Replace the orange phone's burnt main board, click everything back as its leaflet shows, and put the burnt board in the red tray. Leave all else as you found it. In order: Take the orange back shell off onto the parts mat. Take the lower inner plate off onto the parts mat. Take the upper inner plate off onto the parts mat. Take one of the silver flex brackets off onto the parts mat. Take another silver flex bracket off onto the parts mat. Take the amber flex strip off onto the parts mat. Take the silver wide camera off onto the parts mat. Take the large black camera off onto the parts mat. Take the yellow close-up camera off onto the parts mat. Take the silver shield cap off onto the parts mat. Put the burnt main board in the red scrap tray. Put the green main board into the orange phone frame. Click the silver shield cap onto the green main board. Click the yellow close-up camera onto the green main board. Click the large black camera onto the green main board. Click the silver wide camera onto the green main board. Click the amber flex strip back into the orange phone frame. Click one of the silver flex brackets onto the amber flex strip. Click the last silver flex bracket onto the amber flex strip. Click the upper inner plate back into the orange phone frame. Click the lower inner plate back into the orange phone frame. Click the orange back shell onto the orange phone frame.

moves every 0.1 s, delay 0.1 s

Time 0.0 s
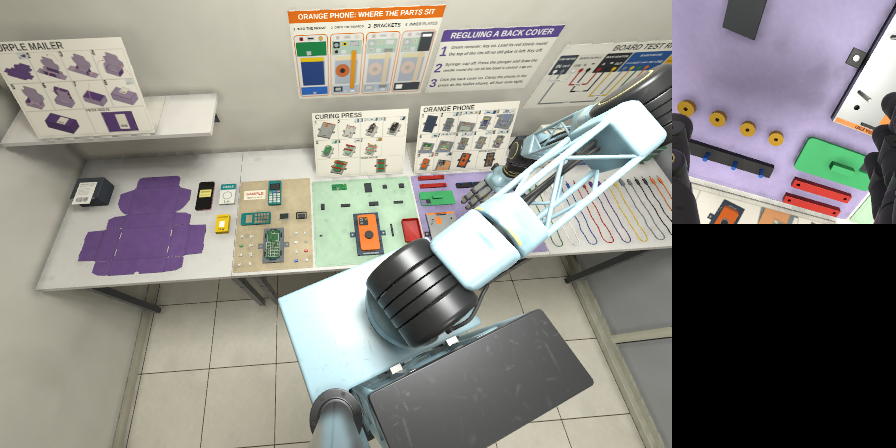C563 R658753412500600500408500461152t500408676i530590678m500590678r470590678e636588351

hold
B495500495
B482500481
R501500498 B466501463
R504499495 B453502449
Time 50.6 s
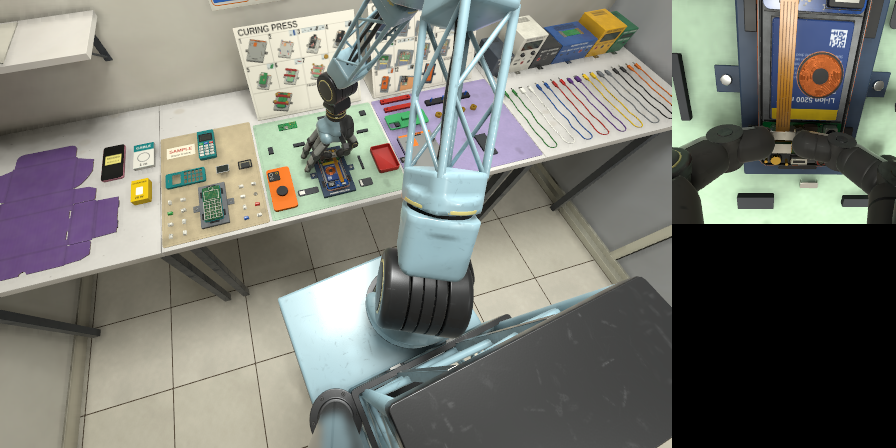C563 R500696420496600499404496473013t500480659i530600675m500517660r470599675e545532370

R477493507t500503498i500502499m500495498r500500499
R461494512i500504497m500496498r500503498
R451497514t500502498i500506496r500507496
R445500516t500502499i500507495m500497499r500509495
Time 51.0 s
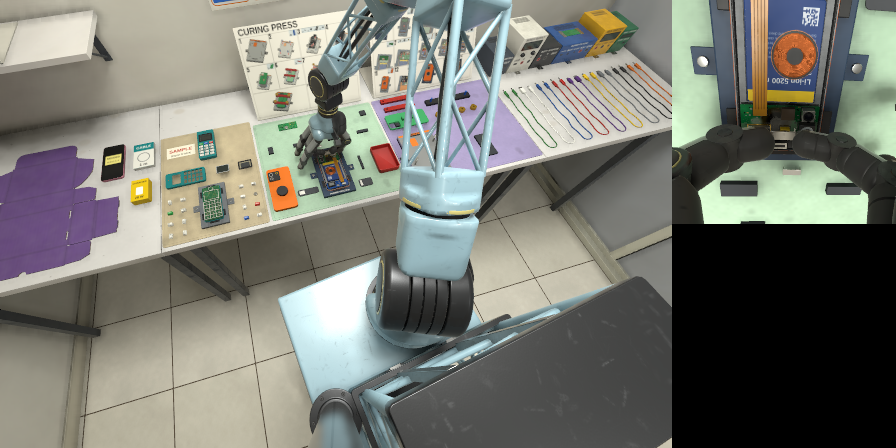C563 R492694423496600499404496473013t500480659i530601674m500517660r470598675e541532372

R444502516i500508495r500510494
R449509515i500508495r500509495
R458516512t500501499i500507496r500507495
R475521507i500505497r500505497
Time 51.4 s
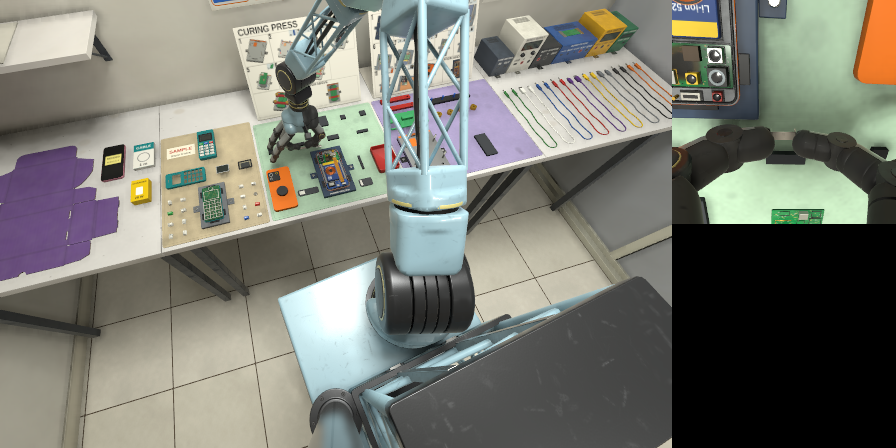C563 R471695429496600498404496473013t500480658i530610668m500517660r470610668e528539377

R490520503i500504497r500504497
R500513500
Ri500502498r500502498
Rm500498499
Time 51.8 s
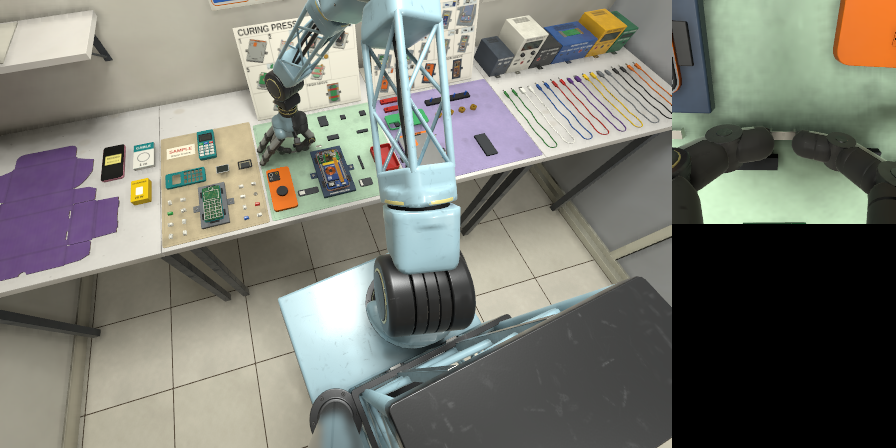C563 R464703431496600498404496473013t500480658i530615664m500516660r470616664e522546381

R500500500
Ri500502499r500501499
Rt500501500i500501500m500499500
R500501500t500501500i500499501m500499500r500499500
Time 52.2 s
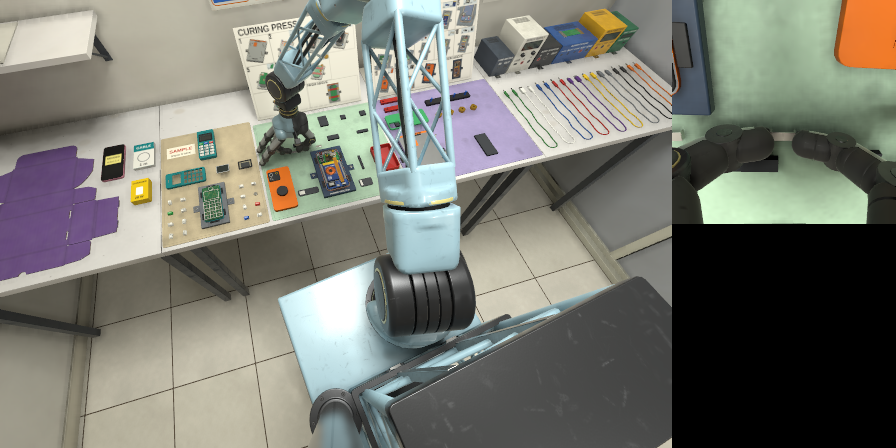C563 R464703431496600498404496473013t500480658i530618663m500516660r470617663e522545381

Rt500499500i500498501m500501500r500499501
R500499500
R501494500t500498500m500502500
R502487499t500497500i500502499m500503500r500501499
R509482493500500501500i500505496m500504500r500505496
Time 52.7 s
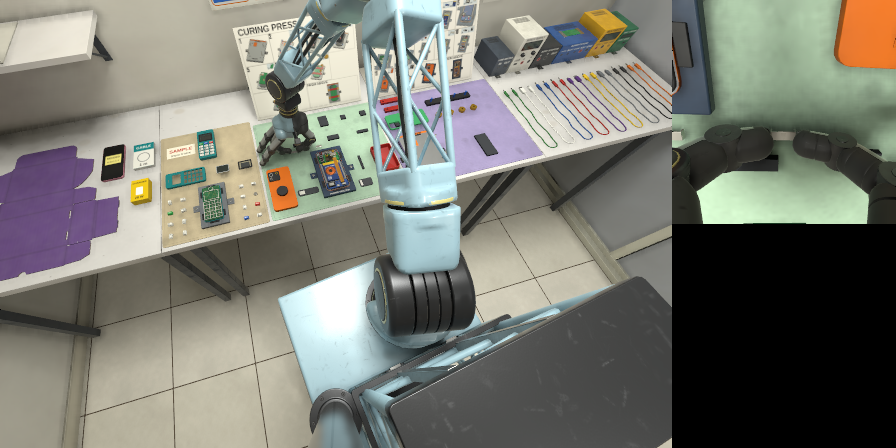C563 R464702431496600498404496473015t500479658i530616664m500517660r470616663e523545381

R520483484i500506495r500506495
R532488475i500505495r500506495
R538494470i500504497e524479483
R541498468
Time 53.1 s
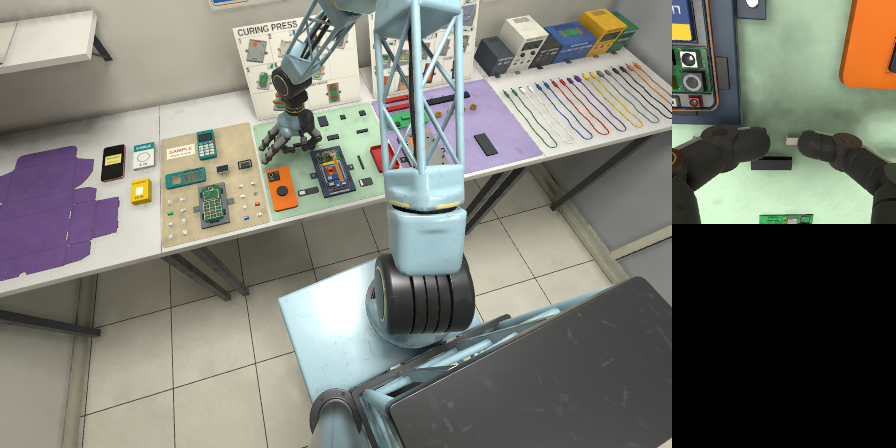C563 R471696425495600499404495473021t500477658i530622659m500521661r470622659e528537376

R542500467i500501499r500502499
R541500467
R541500467i500501499
R541500468499500500500i500503497
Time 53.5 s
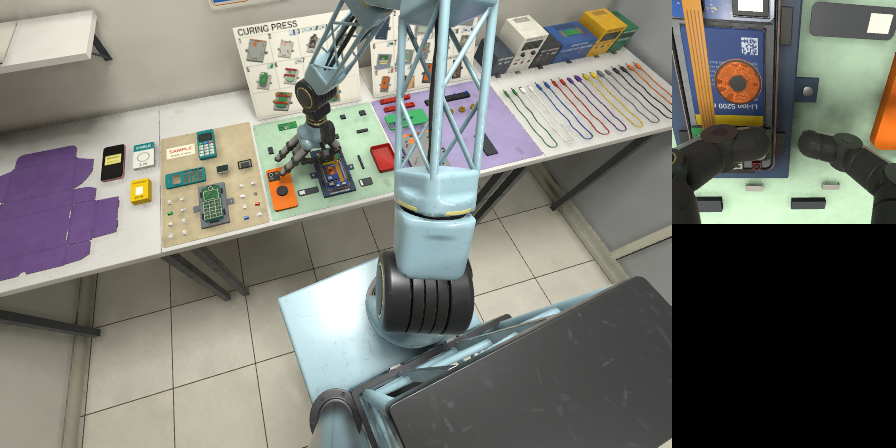C563 R488695412495600499404495473021t500477658i530622660m500521661r470625656e537529369

R539500470i500503497
R533500474i500504496
R525500480
R516500487
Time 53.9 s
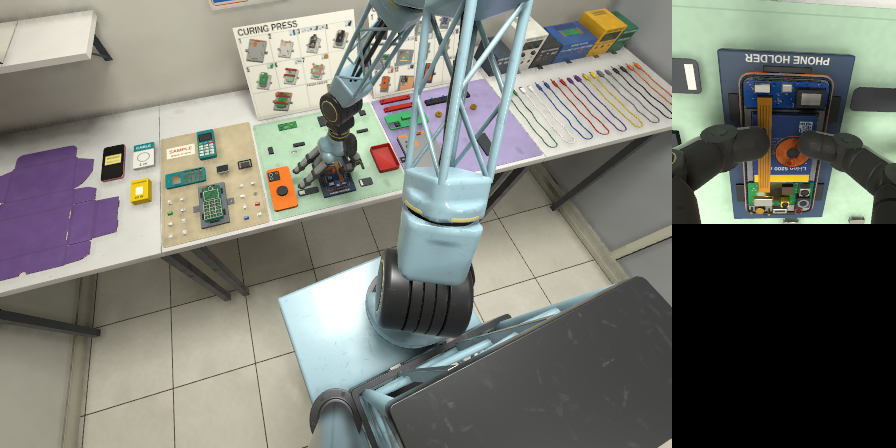C563 R503696400494600499404494473021t500477658i530621661m500521661r470625657e544524362

hold
hold
R499500500500500500500
hold
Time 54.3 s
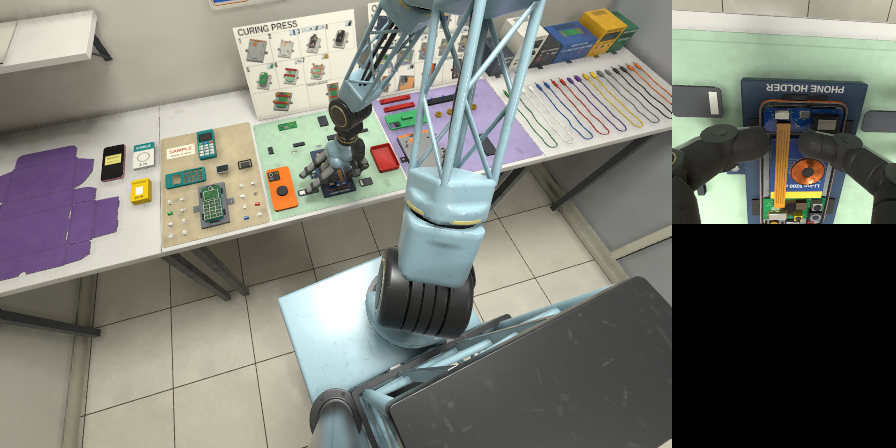C563 R507696397495600498404494473021t500477658i530621660m500521661r470625657e546523360

hold
R500502500t500502500i500503497m500498500
R500504500t500501499m500499499
R500506500t500503498i500502498m500494497r500498501
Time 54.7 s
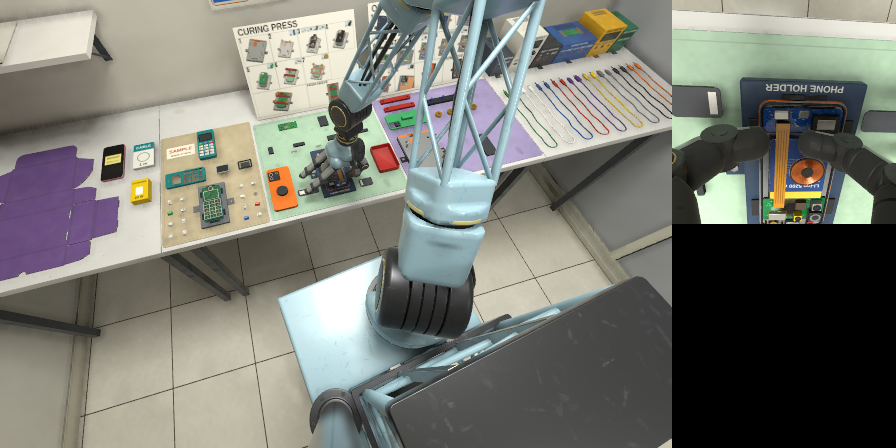C563 R507696397494600499404494473021t500477658i530621660m500521661r470625657e546523360

R500506500t500501500i500504496m500498500r500499500
R500505500m500499500r500501499
R500504500t500504498i500502498m500494497r500498502
Rt500501500i500505496m500499500r500501500
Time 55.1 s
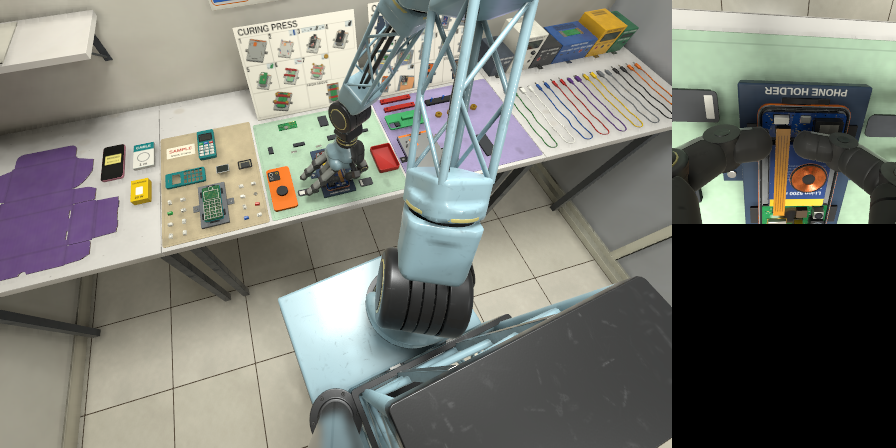C563 R507698396494600498404494473016t500478658i530620661m500518660r470624657e545524362

Rt500501500m500499500
Rt500504498i500502498m500494498r500496503
Rt500500501i500503497m500501501r500500499
Rt500500501i500504496m500503502r500501499
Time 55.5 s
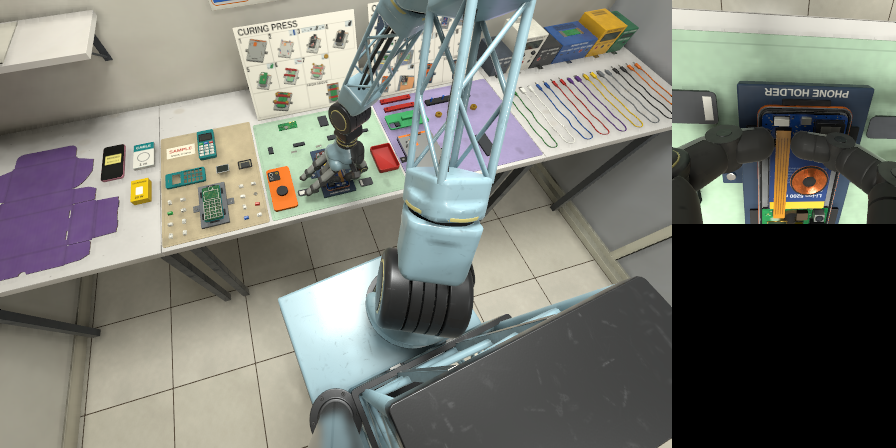C563 R507699397494600499404494473010t500481657i530622660m500514658r470623658e545524363

Rt500501501i500505496m500500502
Rt500505501m500496501
hold
Rt500505500m500495500
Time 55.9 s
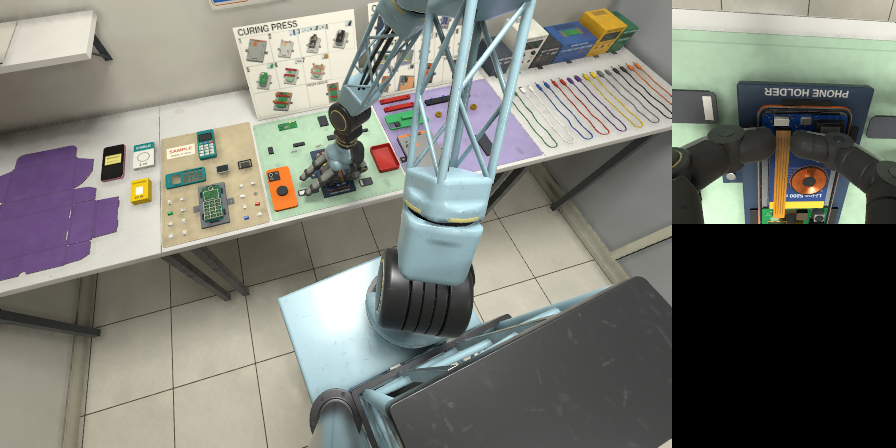C563 R507699397494600499404494473006t500483658i530624658m500513660r470624657e545524363

Rt500499500m500499500
Rt500501499i500499501m500496498r500498502
Rt500502498i500494505m500495497r500493506
Rt500503498i500493506m500495497r500493506
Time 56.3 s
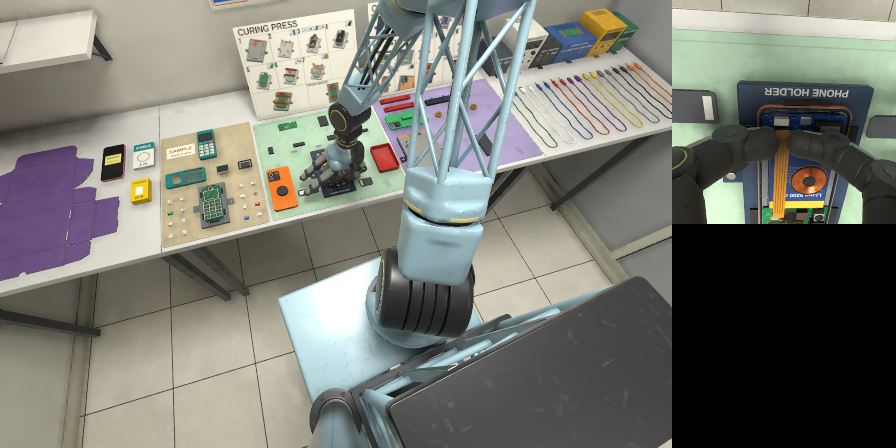C563 R507699397494600499404494473004t500484658i530625657m500512661r470624657e545524362

Ri500493506r500492506
R500498500i500492506r500492506
R500497500r500492506
R500496500r500492505
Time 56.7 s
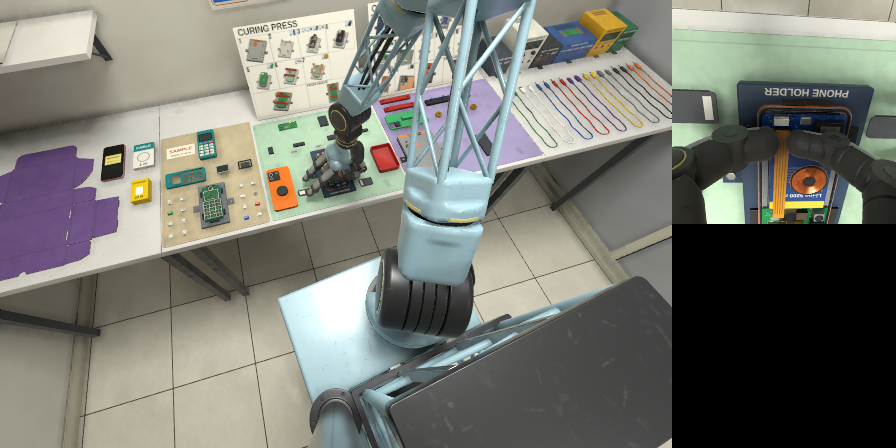C563 R507698396494600499404494473004t500484658i530616664m500512660r470615665e545524362

R500496500i500495503
R500495500
R501496500i500495503r500496502
Ri500495503r500496502
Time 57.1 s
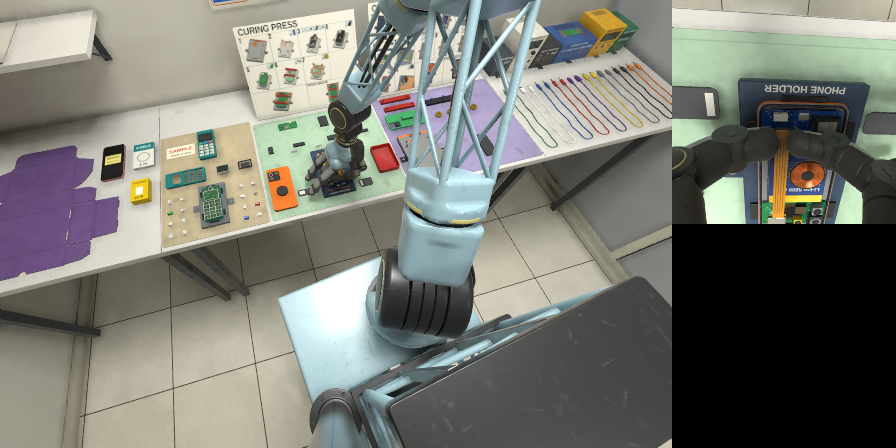C563 R507697397494600499404494473004t500484658i530609669m500512660r470607670e545523361

R500500500
Ri500496502
hold
R500499501
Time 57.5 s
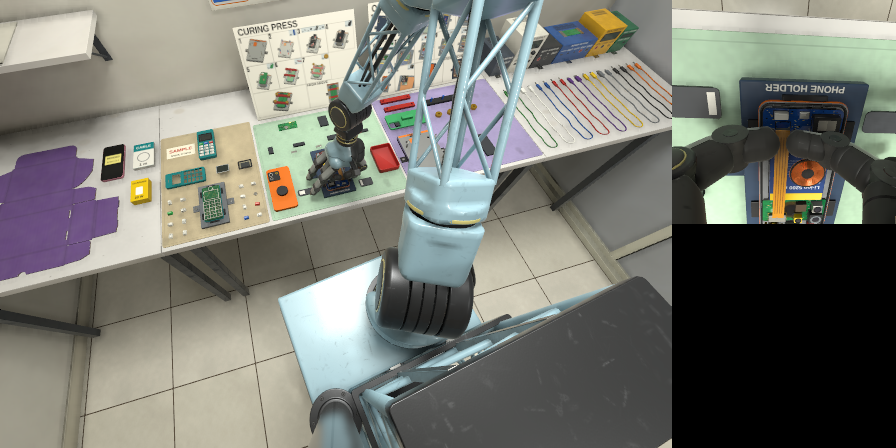C563 R507696397494600499404494473004t500484658i530603672m500512660r470603672e546523361

R502494509500503500500i500501500r500501500
R505490519500508500500i500502499r500502499
R509491535500523501500i500503498m500496498r500503499
R513496546500538500500i500503498r500503498
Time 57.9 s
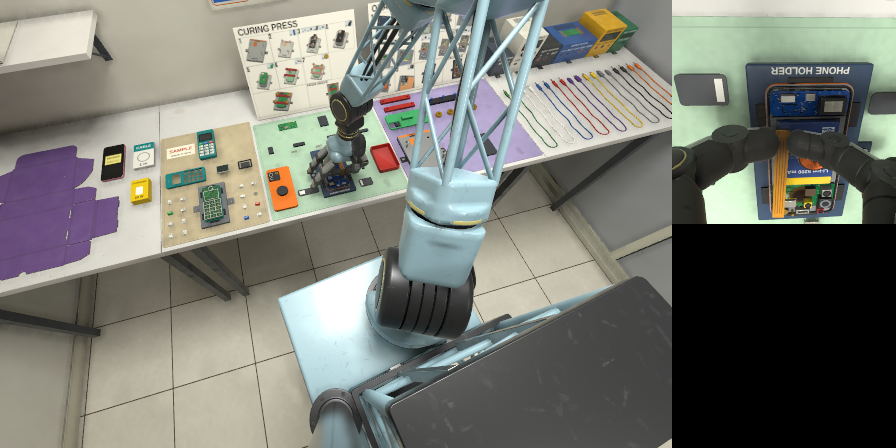C563 R509693404494600499401494486004t500484658i530604672m500512660r470605671e548523361

R514500554500549500500t500502499i500503498
R514501555500554500500i500503498r500502498
R514500556500557500500
R514502554500556499500i500502499r500502499
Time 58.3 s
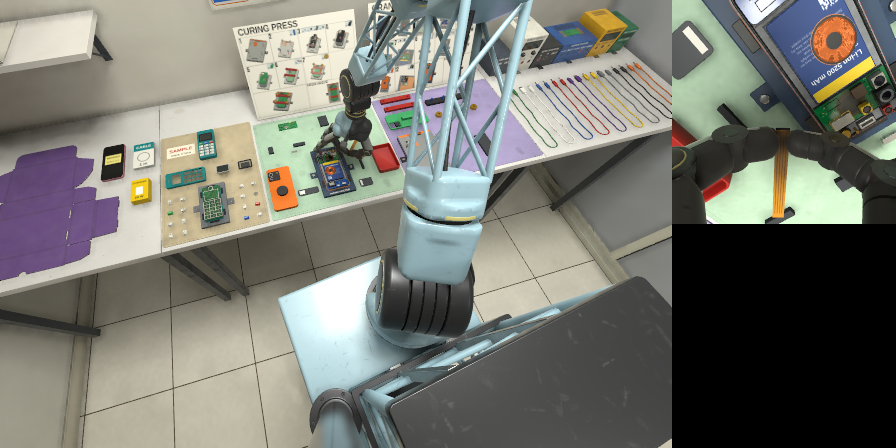C563 R514693423494600502412494548004t500484658i530608669m500512660r470607669e545526364

R511511547501553499500r500502499
R509520537501547499500
R505524521501532499500
R502522508501517499500
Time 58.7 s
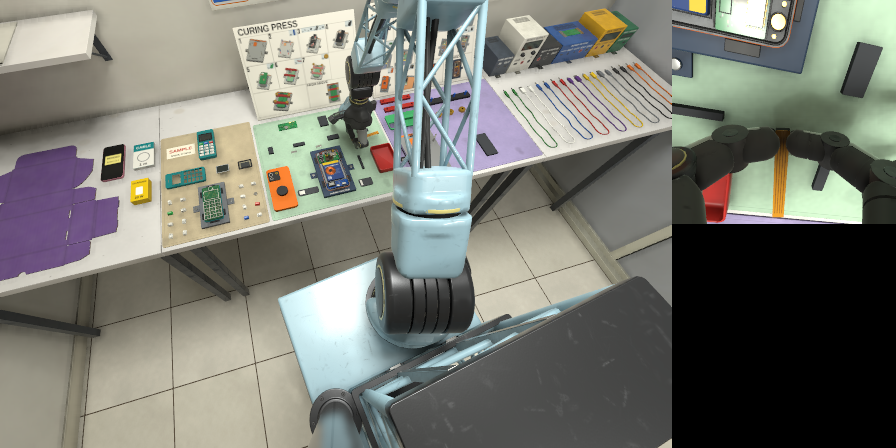C563 R519699441497600504465495593004t500484658i530609669m500512660r470609668e535533372

R500513500
R500505499
hold
Ri500501499r500501500
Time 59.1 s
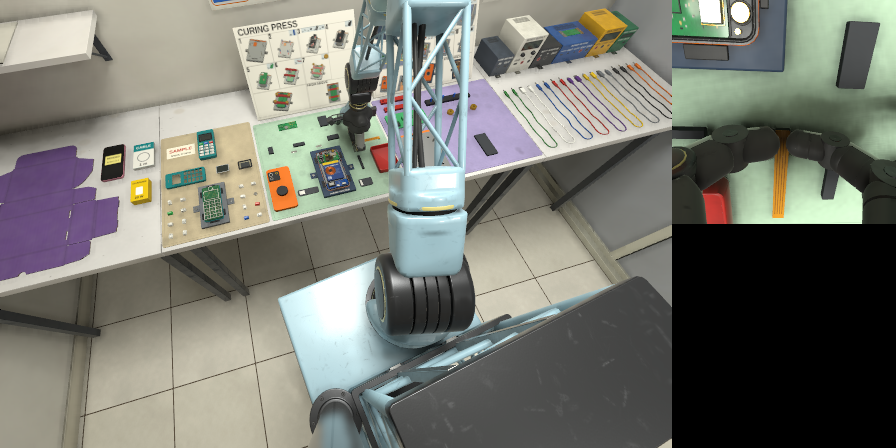C563 R519703442498600506473494596004t500484658i530610669m500512661r470610668e531537376

hold
R500501500500500500500t500501499m500498499
Rt500500501i500500501m500499500r500499500
Rt500499500m500501500
R500500500t500499500r500499500
R500495499500498500500t500498500m500502500
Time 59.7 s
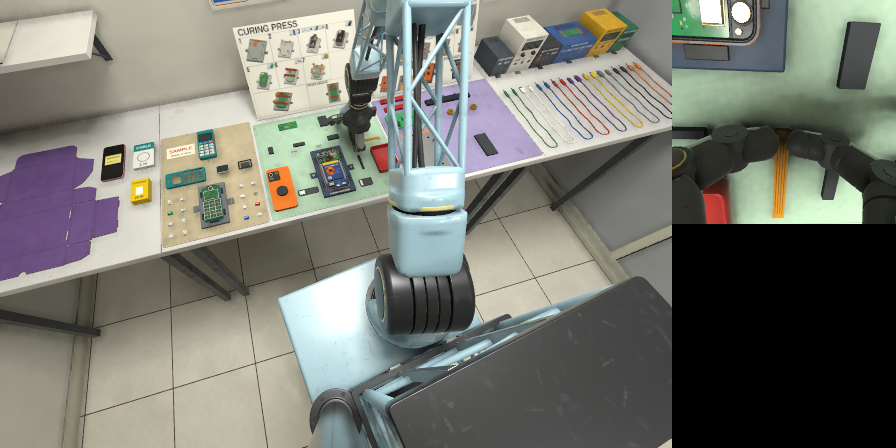C563 R519703442498600506473494596005t500484658i530612668m500512660r470610668e531537375

R499488499500496500500t500498500i500494503m500502500
R494483495500487500500t500497500i500502498m500504500r500503498
R485482488499473500500t500498500i500510492r500509494
R476486480498461499500i500513491r500511493
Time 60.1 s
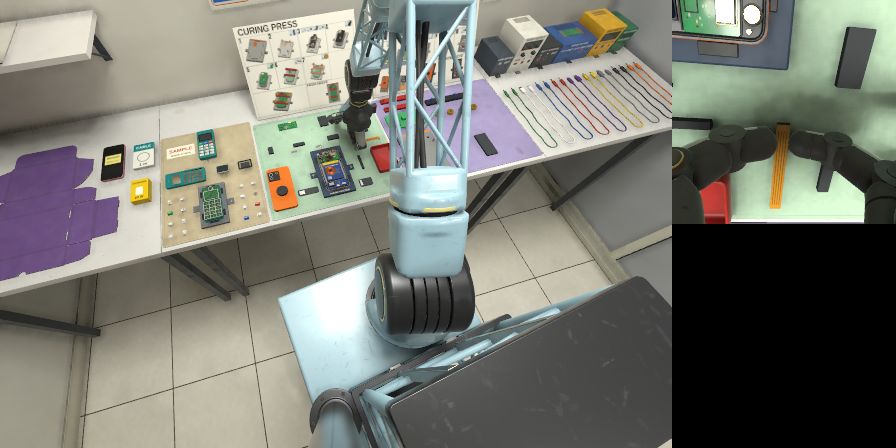C563 R518699441498600506465494594009t500482658i530607670m500515660r470610668e532534373

R469492474498454499500i500511491r500510492
R464498470498450499500i500507494r500506495
R464500469498449499500r500504496
R465500471499450498500i500503498
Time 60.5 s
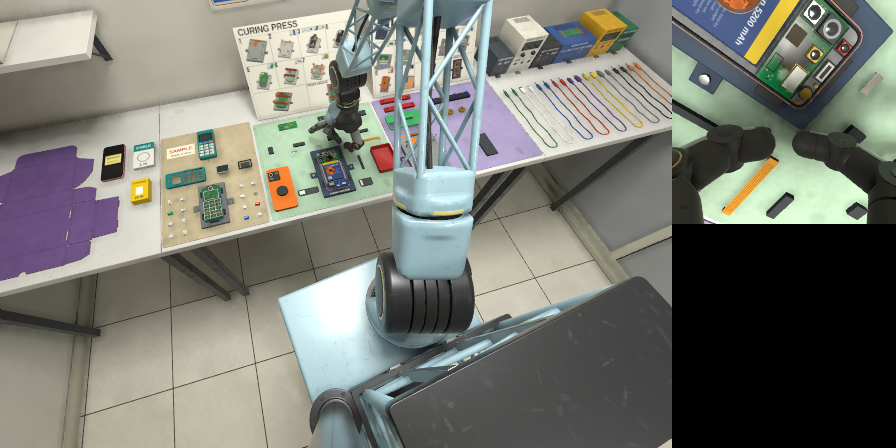C563 R505696429497600502413497549013t500481658i530622659m500517661r470622659e535530369

R467500473499452498500
R472500477500458499500i500501499r500501499
R480500482500466499500e503501501
R488499489500477500500e504501502
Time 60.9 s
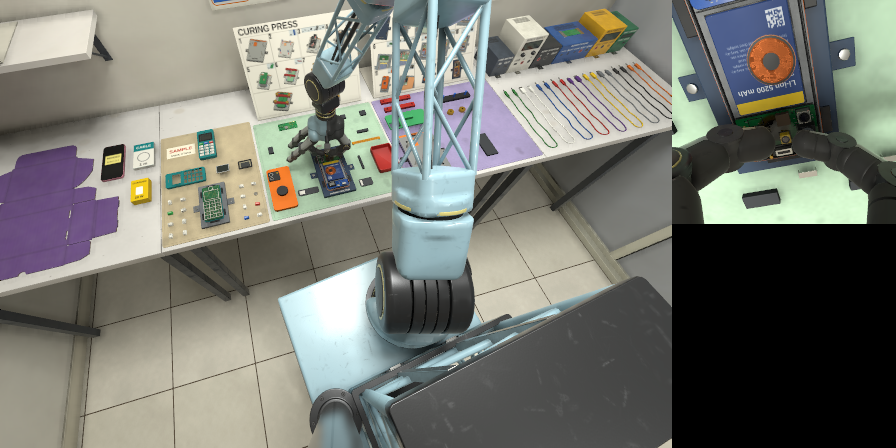C563 R493696420499600500400499493013t500481658i530624657m500517661r470624657e533530369

R494500495e503501502
R498500499499498500500e501501501
hold
hold
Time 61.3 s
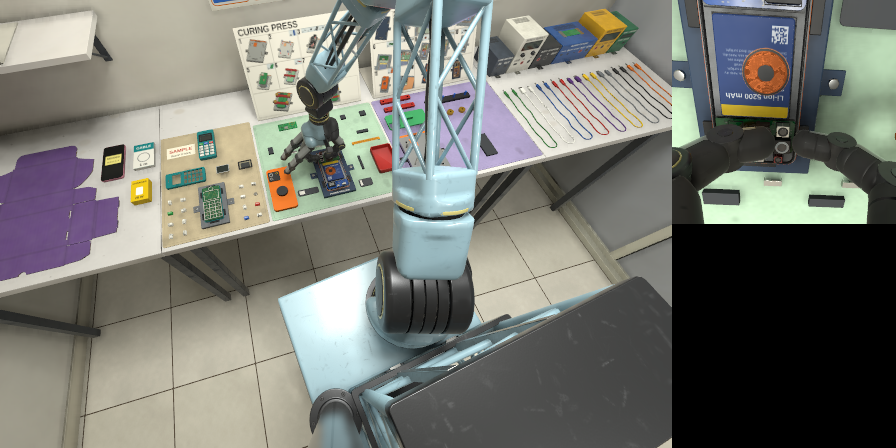C563 R490696417500600500404500472013t500481658i530625657m500517661r470624657e534530369

R500503500
R500506500
R500508500
R500506500
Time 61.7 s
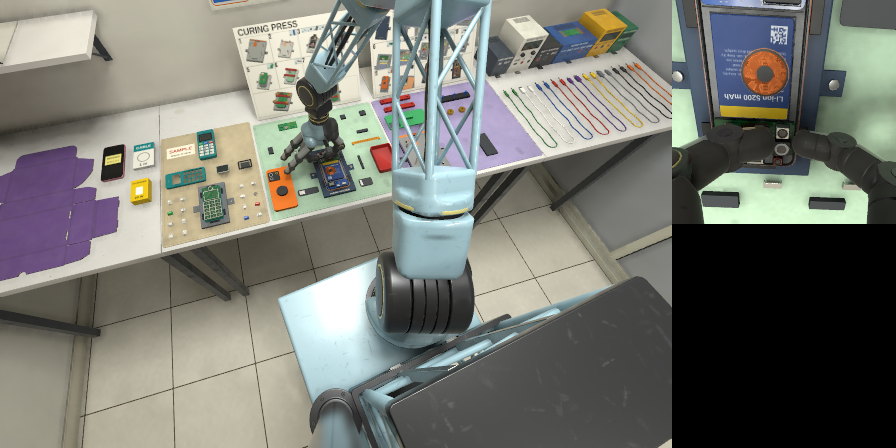C563 R490697417500600500404500473013t500481658i530625657m500517661r470624657e534531370

hold
hold
Rt500502500m500498500
Rt500505500m500494500
hold
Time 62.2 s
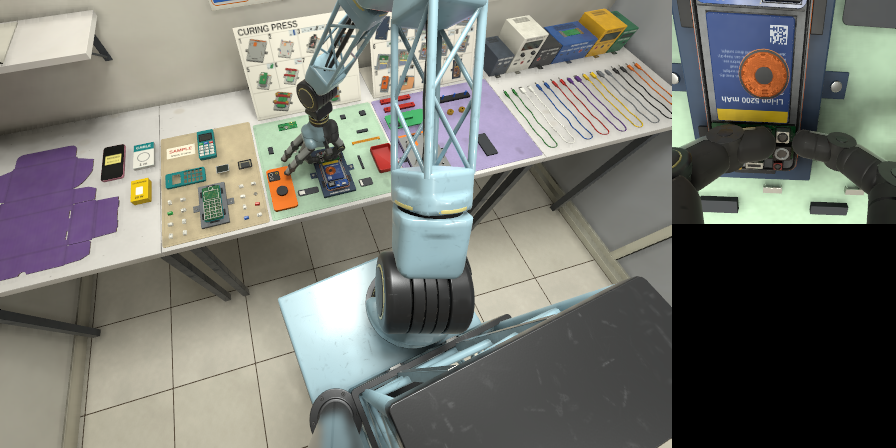C563 R490698417500600500404500473012t500481658i530625657m500517661r470624657e533532371

Rt500504500m500494499
Rt500503500m500494499
Rt500500499i500499501m500497498r500499501
Rt500503498i500494505m500493496r500496503
R500502500t500505496i500493506m500489493r500493506
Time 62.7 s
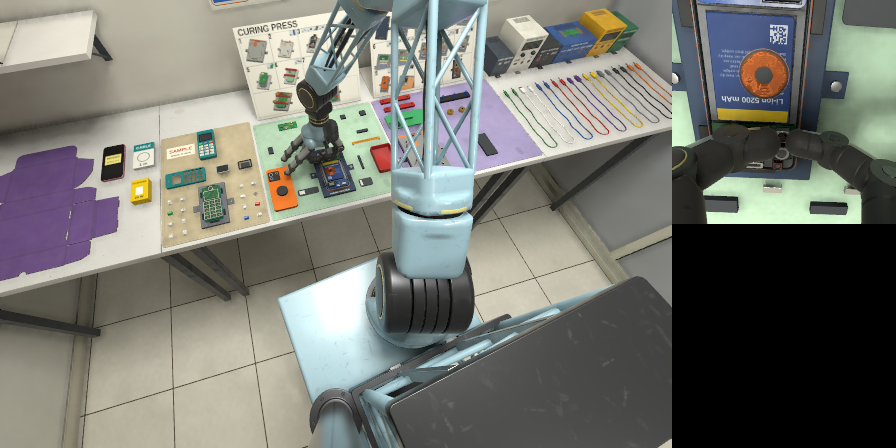C563 R490698417500600500404500473003t500485658i530625657m500511661r470624657e533532371

R500501500i500492506r500492506
R500500500t500506497i500492506r500492506
R500498500i500492506m500489494r500492506
R500497500i500492505r500492505
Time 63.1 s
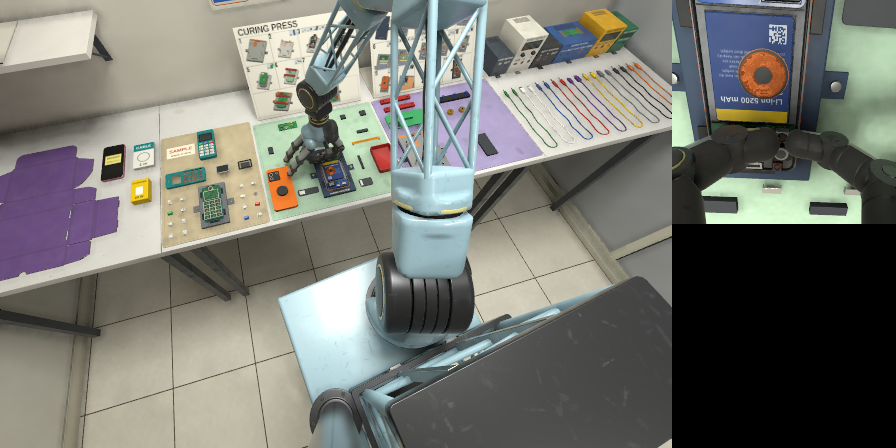C563 R490698417500600500404500473003t500484657i530616664m500511661r470616664e533532371

R500495500t500507497i500492505r500492505
R500496500i500492505r500492505
R500496500i500492505r500493504
R500497499i500492504m500488493r500493504
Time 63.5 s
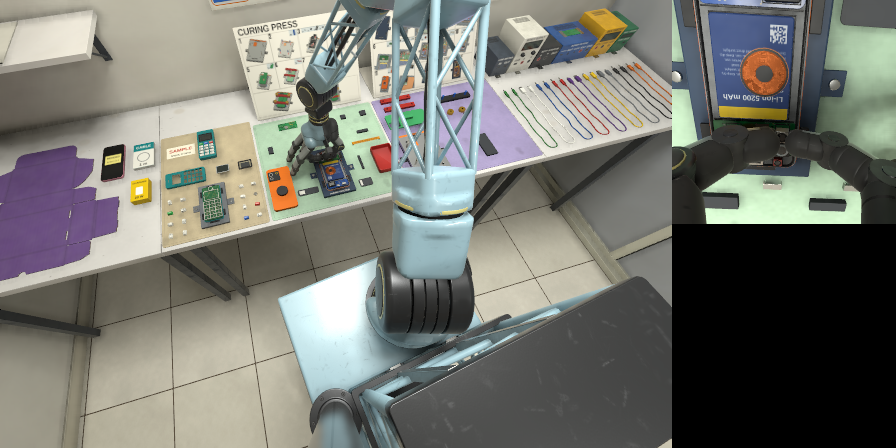C563 R490697417500600500404500473003t500484658i530606670m500511661r470606670e534531370

Ri500493504r500493504
Rt500507496i500494503r500494503
Rr500495503
hold
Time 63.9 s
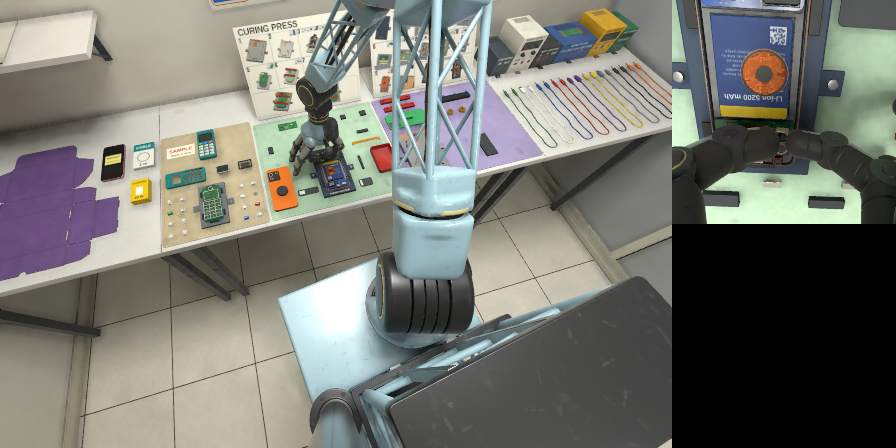C563 R490696417500600500404500473003t500484658i530597675m500511661r470598675e534531370

R502498502500502500500t500506497m500491495r500498501
R507495505500504500500t500505497i500499500m500492496
R514494510500515501500t500504497m500493496
R521495516500531501500t500503498i500501499m500494497r500501499
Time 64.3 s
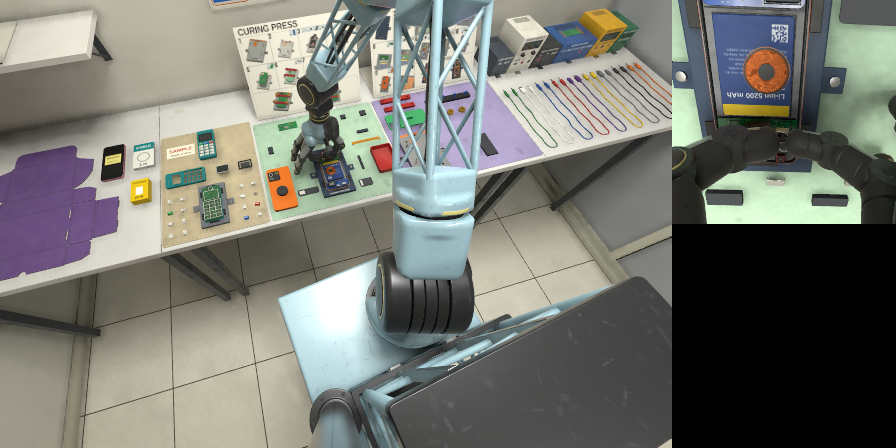C563 R492695418500600500403500477003t500484658i530594676m500511661r470594676e535530369

R527498520500545501500i500504498m500495497r500504498
R530499523500552501500i500506497r500506497
R532502523501555501500i500507497r500507497
R531505523501556501500i500507497m500496498r500507497
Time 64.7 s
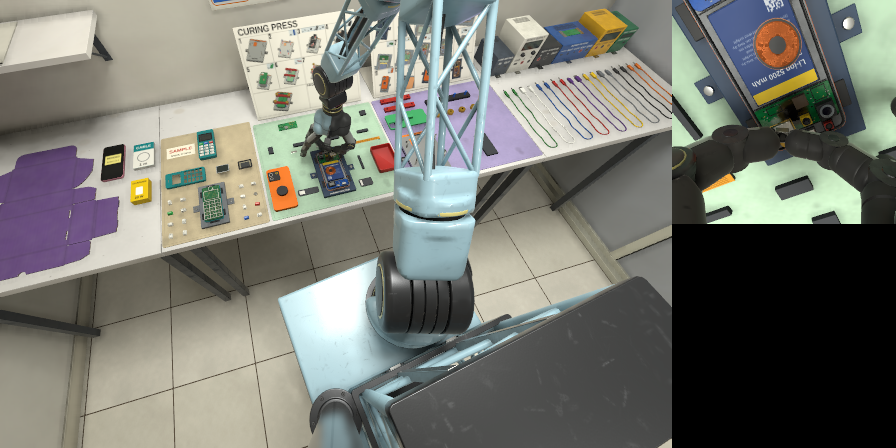C563 R501694425498600500405498530003t500484658i530598675m500511661r470598675e536529368

R525511518501555500500t500502498i500506497r500506497
R517517512501551500500i500504497r500504497
R507518506502539500500i500504498r500504498
R502516501501523500500t500502499i500503498r500503498
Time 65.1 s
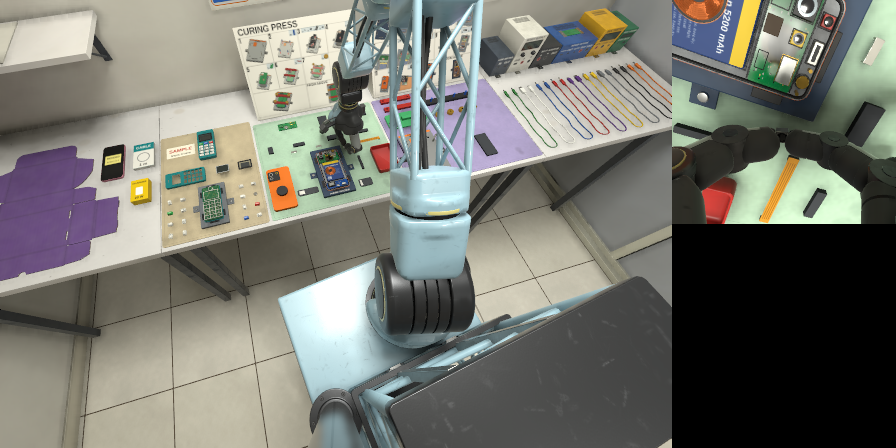C563 R511698433498600502452497588003t500484658i530605671m500511661r470605671e530532370

R501510499501510499500i500502499r500502499
Ri500501499r500501499
R499501500i500502499r500502499
hold
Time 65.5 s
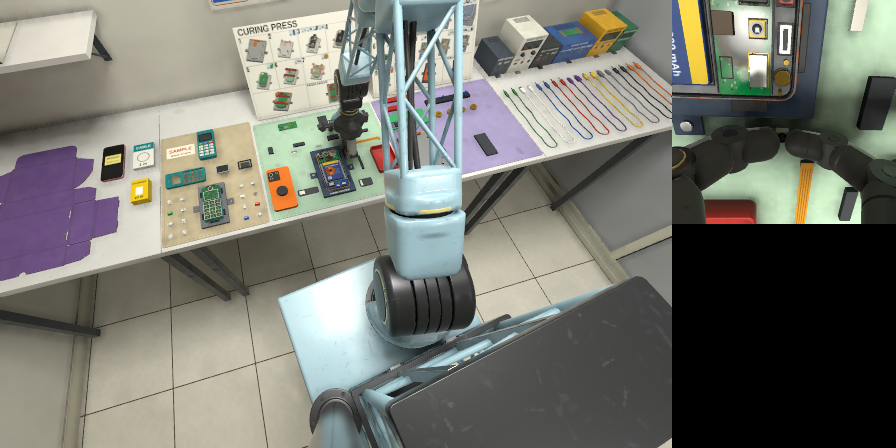C563 R512702433499600504473496596003t500484658i530608669m500511661r470608669e526534372

hold
R500501500m500497498
Rt500501500m500499500
R500500500t500499500m500501500
R500497500
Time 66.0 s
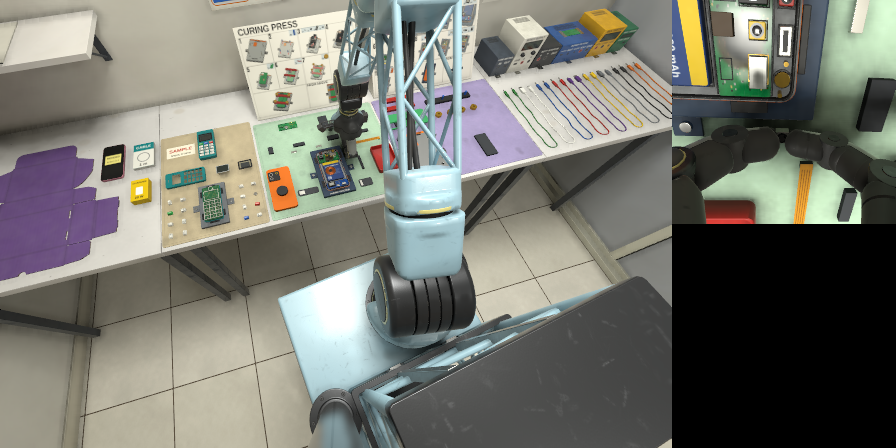C563 R512703433499600504472496596004t500484658i530610668m500511661r470610668e525534372

R499489499499500500500t500498500m500502500
R495482497t500497500i500504497m500505500r500504497
R481480491499500500500t500494500i500509493m500507500r500509493
R466484483498500500500t500496500i500511492r500511492
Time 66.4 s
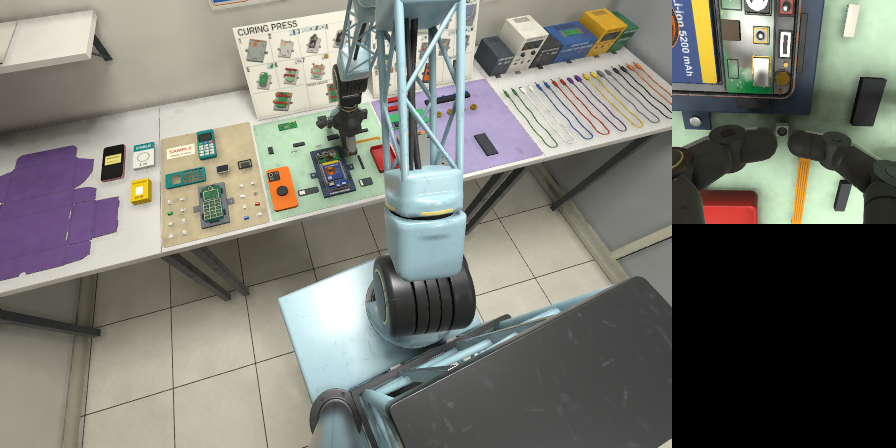C563 R510698432499600503473497596009t500482658i530612667m500514661r470612667e525532370

R456491479t500498500i500509493r500509493
R456497478498500499500i500506495m500501499r500506495
R464502481
R474503487i500504496r500504496
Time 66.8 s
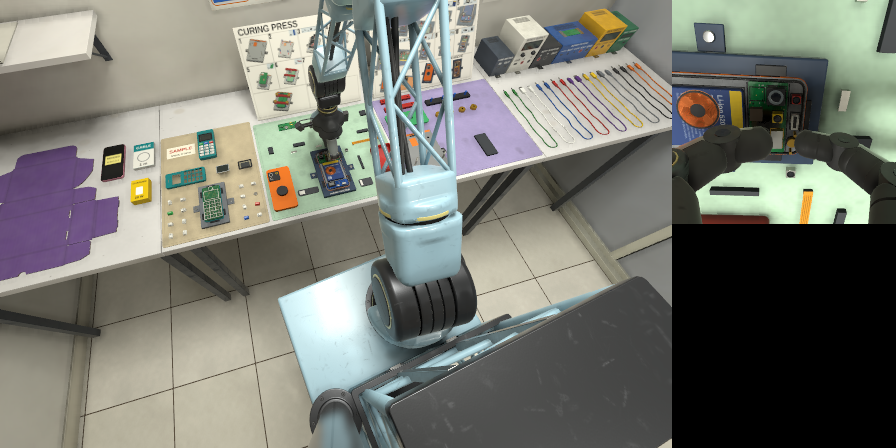C563 R494695424500600501473499596016t500479658i530621660m500518660r470621660e516528365

R487503493499500500500
hold
Ri500505496r500504496
Rr500505496
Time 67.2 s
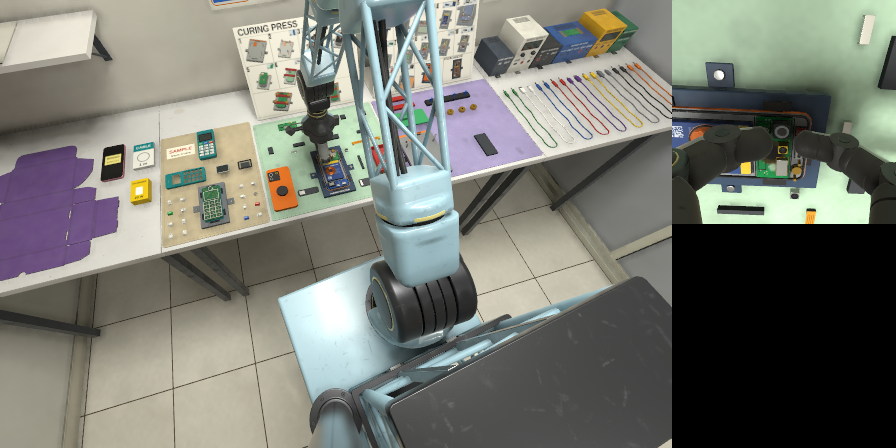C563 R489696422500600500473500596016t500479658i530622660m500518660r470622660e511529364

Ri500503497
R500502500r500503497
R501505500
R501506499r500499500
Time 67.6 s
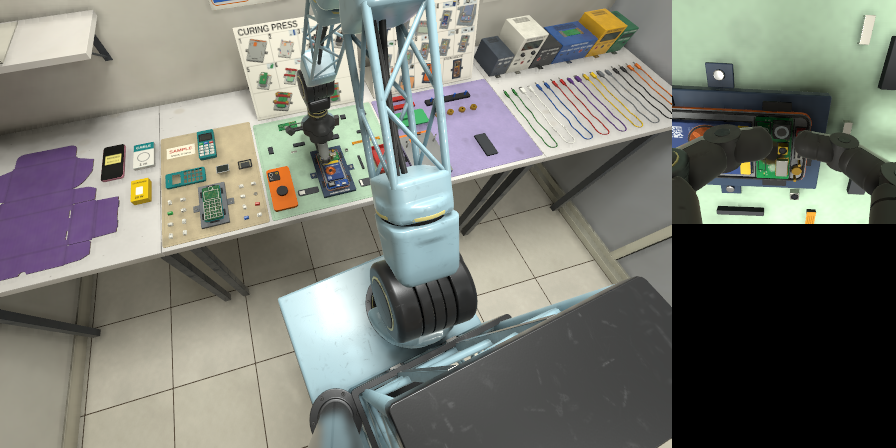C563 R489696422500600500473500596016t500479658i530625656m500518660r470625656e512529364

R501506499
R500504500
Rr500501500
Rr500500501
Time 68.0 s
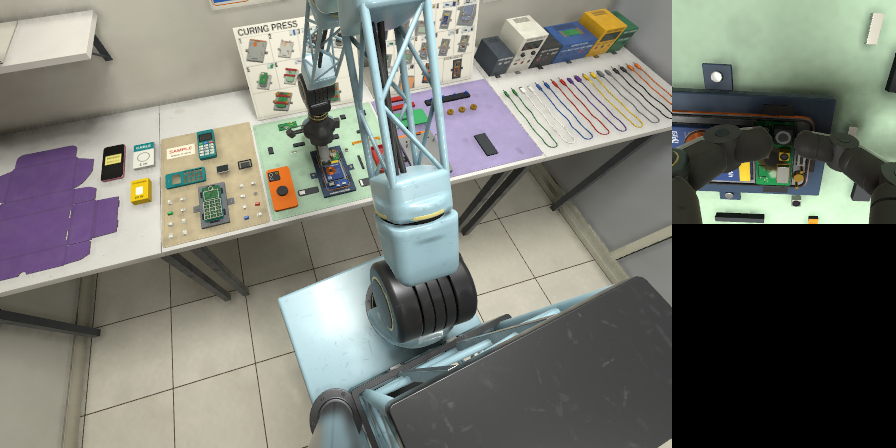C563 R489698422500600500472500596016t500479658i530625656m500518660r470624657e511530365

Rr500500501
R500500500
Rt500502500m500499500
Rt500505500m500495500
